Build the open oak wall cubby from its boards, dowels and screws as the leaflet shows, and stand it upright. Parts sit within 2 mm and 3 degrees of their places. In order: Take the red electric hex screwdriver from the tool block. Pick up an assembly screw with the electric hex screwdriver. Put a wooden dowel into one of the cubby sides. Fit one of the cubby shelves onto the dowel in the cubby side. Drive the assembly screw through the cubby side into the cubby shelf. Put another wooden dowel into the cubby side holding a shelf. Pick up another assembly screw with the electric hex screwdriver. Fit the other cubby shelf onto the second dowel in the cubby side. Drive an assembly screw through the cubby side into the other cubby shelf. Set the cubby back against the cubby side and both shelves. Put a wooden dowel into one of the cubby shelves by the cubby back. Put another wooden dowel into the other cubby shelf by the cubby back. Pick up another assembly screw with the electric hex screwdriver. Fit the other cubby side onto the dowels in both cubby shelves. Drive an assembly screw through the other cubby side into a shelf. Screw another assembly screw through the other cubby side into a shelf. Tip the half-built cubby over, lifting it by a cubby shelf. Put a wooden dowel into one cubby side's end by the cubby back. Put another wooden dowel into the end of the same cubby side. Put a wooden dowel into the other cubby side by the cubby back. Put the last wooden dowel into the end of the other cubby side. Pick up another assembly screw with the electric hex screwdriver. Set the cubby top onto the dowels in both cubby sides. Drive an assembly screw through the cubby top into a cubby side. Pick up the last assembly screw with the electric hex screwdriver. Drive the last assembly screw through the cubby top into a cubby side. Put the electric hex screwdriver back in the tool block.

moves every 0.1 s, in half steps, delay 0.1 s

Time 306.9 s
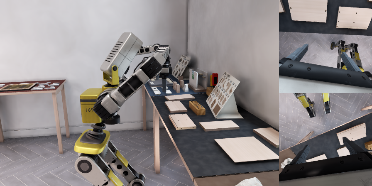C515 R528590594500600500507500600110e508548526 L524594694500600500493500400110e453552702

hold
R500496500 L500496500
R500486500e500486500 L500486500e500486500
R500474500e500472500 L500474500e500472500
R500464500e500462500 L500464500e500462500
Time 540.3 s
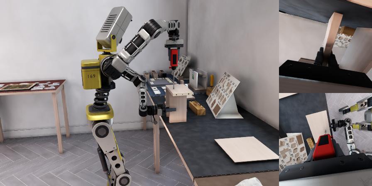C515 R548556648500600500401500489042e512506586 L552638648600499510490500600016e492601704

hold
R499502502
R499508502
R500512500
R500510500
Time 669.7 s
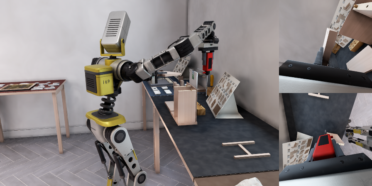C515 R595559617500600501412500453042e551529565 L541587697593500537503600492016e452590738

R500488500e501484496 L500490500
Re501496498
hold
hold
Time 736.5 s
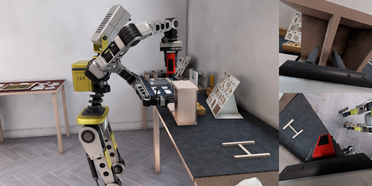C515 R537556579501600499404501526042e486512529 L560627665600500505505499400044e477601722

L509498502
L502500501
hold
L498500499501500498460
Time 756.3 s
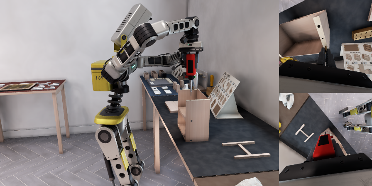C515 R560556562501600499408501539042e503512518 L577596633527595487540501592006e542564706

L503510503
hold
L504508501
L503508500
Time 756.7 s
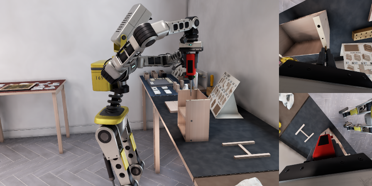C515 R560555562501600499408501539042e503512518 L577596633527596487540501592006e542565706

L504508498
L501508498
L500508497
L497508497
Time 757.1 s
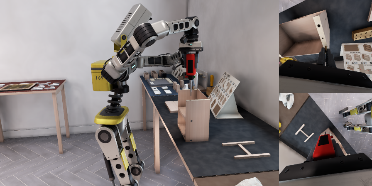C515 R560555562501600499408501539042e503512519 L577596633527596488539501592006e542564706

L495508496
L494508498
L493508499
L490510499
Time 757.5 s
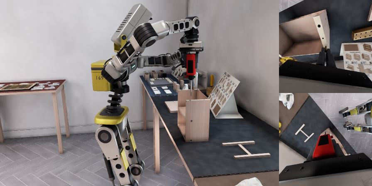C515 R560556562501600499408501539042e503512519 L577596633528595488539500592006e542564706

L492508501
L495508503
L496510505
L498510506
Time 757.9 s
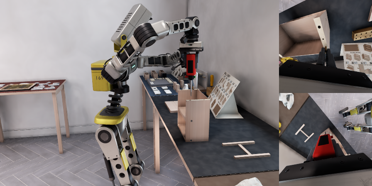C515 R560556562501600499408501539042e503512518 L576596633528595487539501592006e542565706

L499508507
L501508508
L503510508
L505510507
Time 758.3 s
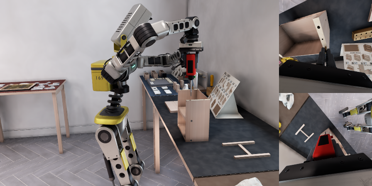C515 R560555561501600499408501539042e503512518 L576596634527595487540501592006e541565707

L508508507
L509510505
L509508502
L508508499
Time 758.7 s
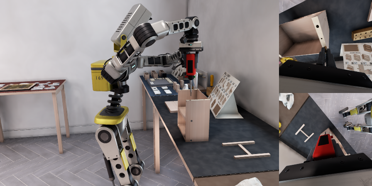C515 R560555562501600499408501539042e503512519 L577596634526596487540501592006e541565707

L507508495
hold
L502508494
L499508492
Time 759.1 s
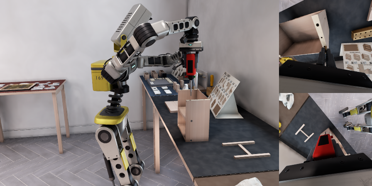C515 R560555562501600499408501539042e503512519 L578596634527596488539500592006e542564706

hold
L495508493
L495508493
L495508493
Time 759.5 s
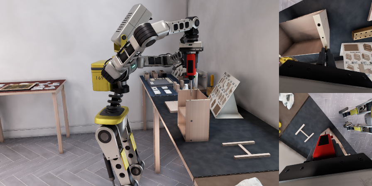C515 R560556562501600499408501539042e503512519 L577597633527596488539500592006e542564705

L496504499
L498504499
L498508499500500500500
L498510499
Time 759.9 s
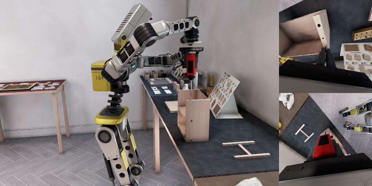C515 R560555562501600499408501539042e503512519 L577597633527595488539500592006e542565705

L500510500
L500510500500500500500
L500512500
hold
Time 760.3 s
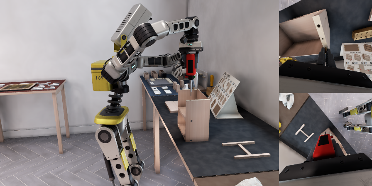C515 R560555562501600499408501539042e503512519 L577598633528595488539500592006e542565706

L500512500
L500512500
hold
L502514501
L502514501
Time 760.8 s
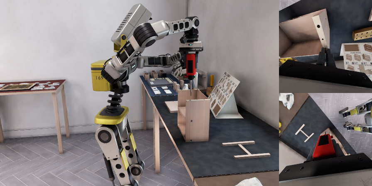C515 R560555562501600499408501539042e503512518 L577598633529595488539500592006e542566706

hold
L502514501
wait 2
L500514503
L503502500500500500500
L503500500
hold
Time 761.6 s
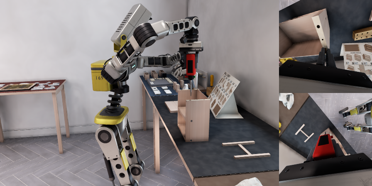C515 R560556562501600499408501539042e503512518 L577599633529595488539500592006e542566706

hold
hold
L500500500500500503500
L500500500502500504511
hold
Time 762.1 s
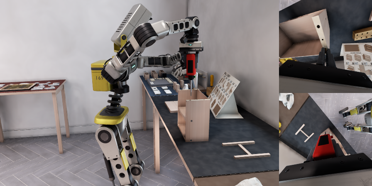C515 R560555562501600499408501539042e503512519 L577599633528595488539500592006e542566706

hold
hold
L500498500
L500488500500500503500
L500478500500500506500
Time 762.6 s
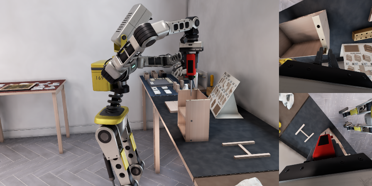C515 R560555562501600499408501539042e503512519 L577599633527596488539500592017e542566705

L501482498507500514500
L501492498510502522500
L503498497512502526500e519478466
L503500500512500526500e517470468
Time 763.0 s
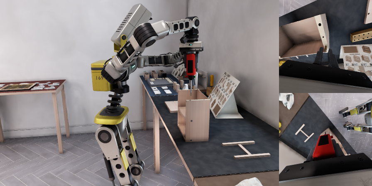C515 R560556562501600499408501539042e503512519 L578595633517598492540500592017e545563701

L503498500509500521500
L500498500507500514500e510484482
hold
L500500500
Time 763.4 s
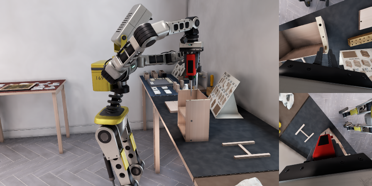C515 R560555562501600499408501539042e503512519 L578595632501600500540500592017e547558695

hold
L500500500500500500483
L500500500
hold
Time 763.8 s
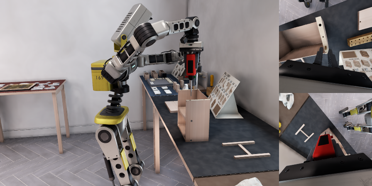C515 R560556562501600499408501539042e503512518 L578595632500600500540500592005e548558695

hold
L500502500
L500510500
L500520500
L499526502
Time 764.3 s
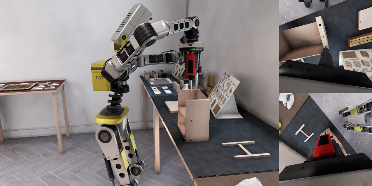C515 R560556562501600499408501539042e503512518 L578596632500600500540500592000e548558695

L500538500
L500544500
L500546500
L500544500
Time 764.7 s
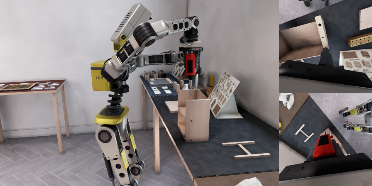C515 R559555562501600499408501539042e503511518 L578598632502600500540500592000e547559696

hold
hold
hold
L500544500
L500550500
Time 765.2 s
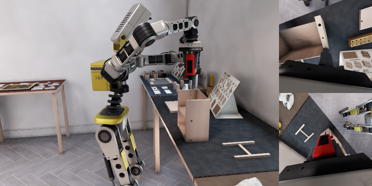C515 R559555562501600499408501539042e503512518 L578598632502600500540500592000e547560696

hold
hold
hold
L502506501500500503500
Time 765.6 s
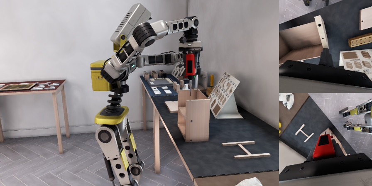C515 R559555562501600499408501539042e503512518 L578599632502600500540500592000e547560696

L503472503500496500500
Re499498502 L508460515497482497500e494476513
L508468531493466499500
L515494544492454501500
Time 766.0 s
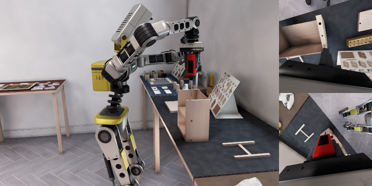C515 R560555561501600499408501539042e503512519 L579594635502600499531501595000e547558697

L520514554492448501500
L522522561490446502500
L520522565492448503500
L521524568492448503500
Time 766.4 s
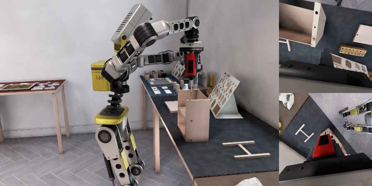C515 R560555562501600499408501539042e503511519 L584596647502600492491508599000e542559706

L522530572492446503500
L524534573492446506500
L524536573492448506514
L524540573492448506500e470506532
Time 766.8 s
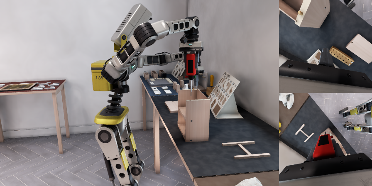C515 R560555562501600499408501539042e503511519 L589603663502599487452513587000e535563716

L524544573491446508519
L525548572491448508500
L525552569492448509500
L523556565491448511500
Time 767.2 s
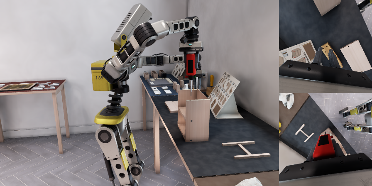C515 R560555562501600499408501539042e503511519 L594613679503598481421514559022e529565722

L524562561491448511500
L525568556491448511500
L525572551492448512500
L523574541492450512500
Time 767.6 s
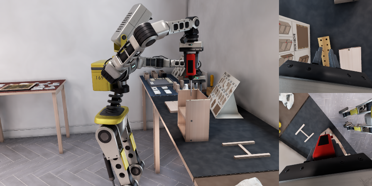C515 R560555562501600499408501539042e503511519 L600627692503597475403509522022e528570722

L519574533492456512500
L514560523495466509500
L510540513498476506500
L505520507499488502500
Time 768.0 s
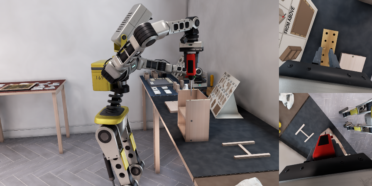C515 R560556562501600499408501539042e503511519 L604642699503596471400501492022e531576717

hold
L500500500500500500500
L500498500
hold
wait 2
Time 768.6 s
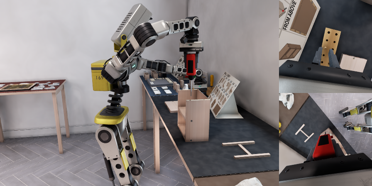C515 R560556562501600499408501539042e503511519 L604643699503596471401500488022e531577716

L500514500
L500526500
L500530500
L500526500
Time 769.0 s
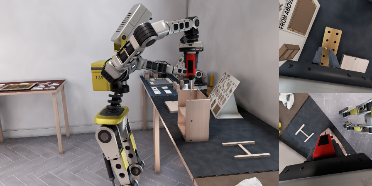C515 R560556562501600499408501539042e503511519 L604647699503596471401500488022e532578715

L500514500
L500504500
L499500502
L499500502500500500478
hold
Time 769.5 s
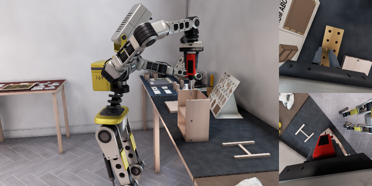C515 R560556562501600499408501539042e503511519 L604650699503596471401500488022e532580714

hold
hold
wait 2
L500482500e498484509
L498462496
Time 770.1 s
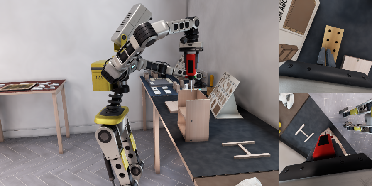C515 R560556562501600499408501539042e503511519 L604650699503596471401500488006e532580714

L489446480
L474438459
L465432443
L458430432
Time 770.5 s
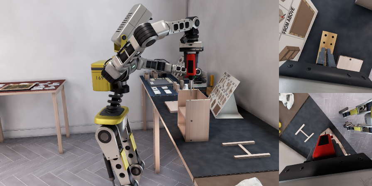C515 R560556562501600499408501539042e503512519 L601639695504596471401500488006e529574720

L455432427
L455432427
L455432427
L456434425
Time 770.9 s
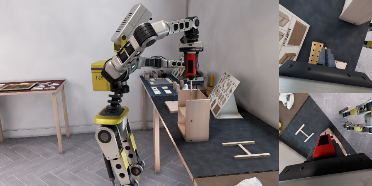C515 R560556562501600499408501539042e503512519 L592624679504596471401500488006e524569725

L455436424e507480498
L452438424e510480495
L450438423e513486490
L450440423e523484483
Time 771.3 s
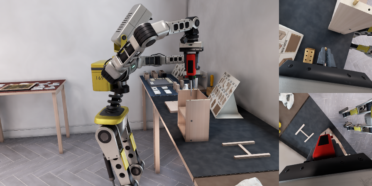C515 R560555562501600499408501539042e503511519 L582609663504596471401500488006e525565725

L447446423
L445450423
L442458424
L442470429
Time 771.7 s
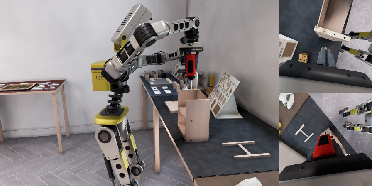C515 R560556562501600499408501539042e503512519 L570597645504596471401500488006e530562721

L451488447
L464502469
L481506486
hold
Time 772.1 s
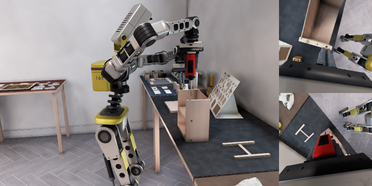C515 R560556562501600499408501539042e503512519 L559593634504596471401500488006e535561715

hold
hold
hold
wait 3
L504510498
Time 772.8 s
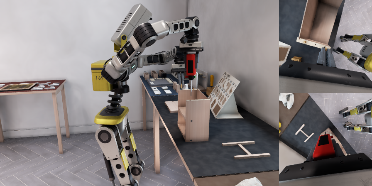C515 R560556562501600499408501539042e503512519 L558594633503595470401500488006e535561715

L504520498
L501524498
L500522500
L501514498
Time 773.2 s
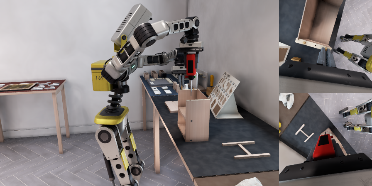C515 R560556562501600499408501539042e503512519 L559597633503596471401500488006e535563715

hold
hold
L501504498
L502500501501500498511
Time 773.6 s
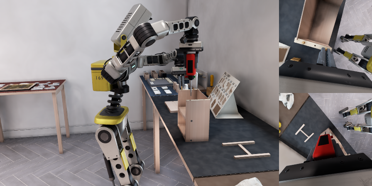C515 R560556562501600499408501539042e503512519 L559598633504595470401500488006e535563716

L502498501
L500498500500500500500
hold
L500498500
